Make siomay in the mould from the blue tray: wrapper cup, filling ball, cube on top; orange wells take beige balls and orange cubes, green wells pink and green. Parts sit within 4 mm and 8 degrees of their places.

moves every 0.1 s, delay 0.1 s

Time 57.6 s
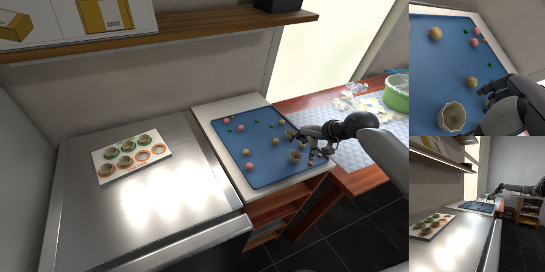C545 R581622360500600500451500587051t513496605i513583605m505536562r492534556e602582267

hold
R498499501
hold
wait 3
R498512499t500508500i500491500
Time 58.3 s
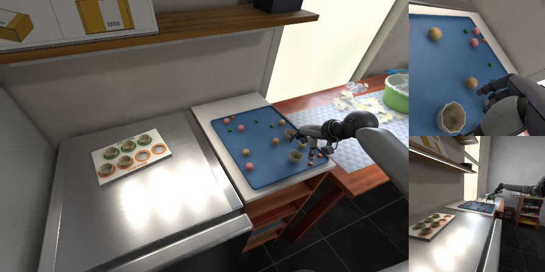C545 R581622360500600500451500587051t513496605i513583605m505536562r492534556e601582267

R497523498t500511500i500487500
R497527498t500510500i500489500
R498523498t500509500i500489500
R499514499t500509500i500490500
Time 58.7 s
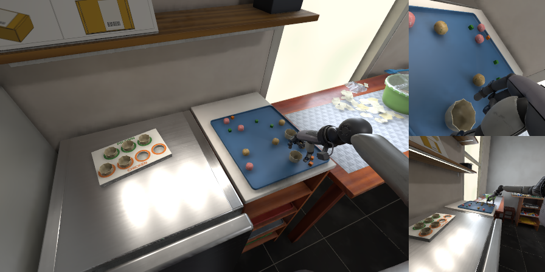C545 R580629360500600500451500587033t513507605i513569605m505536562r492534556e601582267

R499507499t500509500i500495500
Rt500504500i500498500
Rt500499499i500495499m500500499r500500499
Rm500500498r500500498
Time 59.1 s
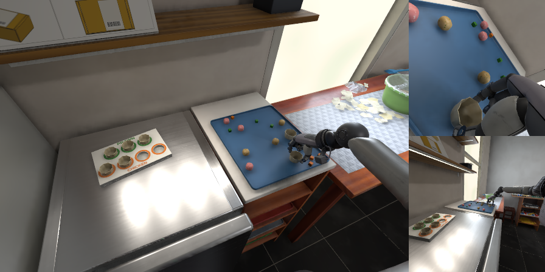C545 R580631360500600500451500587024t513513605i513564605m505536562r492534555e602582267

Rt500501499i500493499r500500497
Rt500504500i500496500m500500498
Rm500500498
hold
Rr500500499
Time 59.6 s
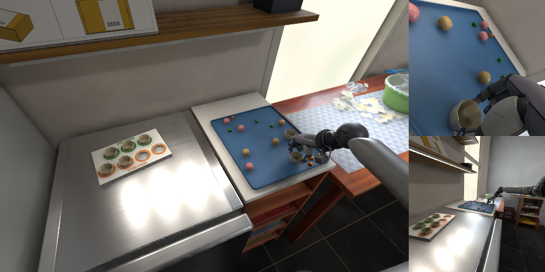C545 R580631360500600500451500587024t513511604i512561605m505536559r492534553e602582267

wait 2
R498488500
R494476500
R480466500
R463465500
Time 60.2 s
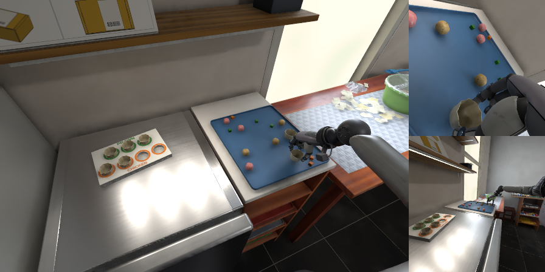C545 R579626360500600500451500587024t513512605i512561605m505536559r492534552e601582267

R445473501
R434483501500499500500
R428492502
R426497501500499500500
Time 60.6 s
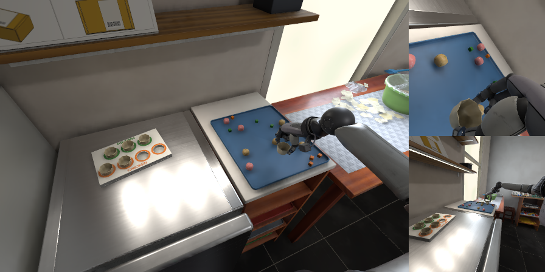C545 R560619361500600500451500587024t513512605i512561605m505536559r492534552e600579272

R425499501500499500500
R425500501
R425500500500499500500
R425500501
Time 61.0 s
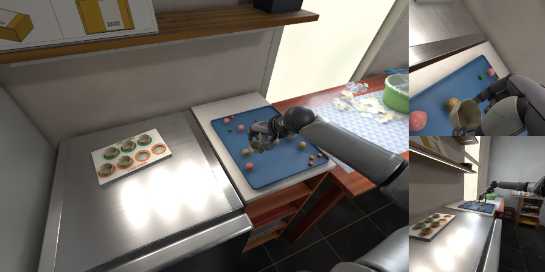C545 R537619361500600500450500587024t513512605i512561605m505536559r492534552e596574283

R425500500
R425500501500499501500e465483544
R425500500e461487543
R425500500
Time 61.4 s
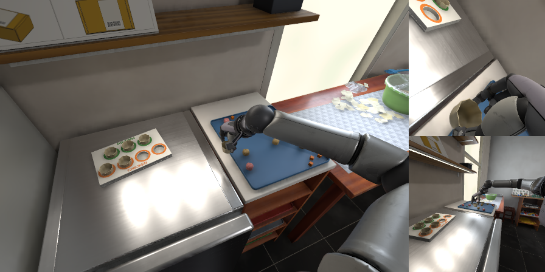C545 R513619362500600500449500586024t513512605i512561605m505536559r492534552e585568297

R425500500500499500500
R425500501
R425499501
R425499500
